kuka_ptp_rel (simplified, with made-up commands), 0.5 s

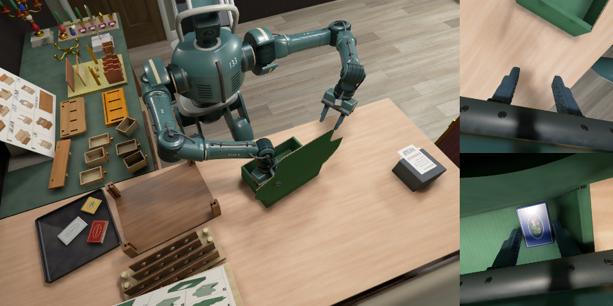R joints 93 8 -104 84 80 -71 69, 508 31 20, 25 4 -97, 17 -99 0, 50. L joints 113 80 -103 113 105 -85 -33, 399 338 142, 10 -22 -97, -92 -40 0, 52. Torso joints 322. Base. Camera 913 -260 968, -54 19 -82, 40 92 -5

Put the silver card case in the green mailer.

R: PTP_REL {A1 5.20, A2 0.84, A3 5.12, A4 0.74, A5 4.80, A6 -6.18, A7 -1.97}
